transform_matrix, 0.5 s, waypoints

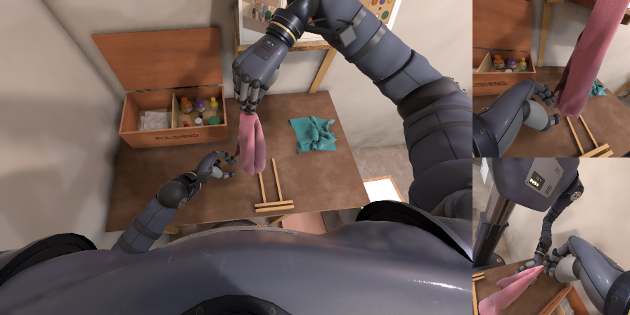R 385 -65 432, -18 22 -96, -64 71 28, 0, tips 15 37 125, 24 49 125, 7 49 126, -10 43 56, -22 42 51. L 343 -13 182, 1 -75 -67, -100 -1 0, 24, tips 15 -27 124, 24 -66 125, 6 -66 125, -10 -40 66, -22 -39 60. Base. Head -6 66. Camera 109 -6 783, 41 -4 -91, -10 -100 0
right matrix: -0.743 -0.645 -0.181 0.385 -0.669 0.711 0.217 -0.065 -0.011 0.282 -0.959 0.432; gripper: 0.000; thumb: 0.015 0.037 0.125; index: 0.024 0.049 0.125; middle: 0.007 0.049 0.126; ring: -0.010 0.043 0.056; little: -0.022 0.042 0.051
left matrix: 0.006 -1.000 0.007 0.343 -0.667 -0.009 -0.745 -0.013 0.745 0.000 -0.667 0.182; gripper: 0.024; thumb: 0.015 -0.027 0.124; index: 0.024 -0.066 0.125; middle: 0.006 -0.066 0.125; ring: -0.010 -0.040 0.066; little: -0.022 -0.039 0.060
base: 0.000 0.000 0.000
head: -0.100 1.149

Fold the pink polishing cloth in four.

right matrix: -0.743 -0.645 -0.181 0.385 -0.669 0.711 0.217 -0.065 -0.011 0.282 -0.959 0.433; thumb: 0.016 0.050 0.121; index: 0.022 0.045 0.124; middle: 0.006 0.043 0.123; little: -0.021 0.041 0.051
left matrix: 0.005 -1.000 0.007 0.347 -0.667 -0.009 -0.745 -0.031 0.745 -0.001 -0.667 0.178; little: -0.021 -0.039 0.060
base: 0.000 0.000 0.001
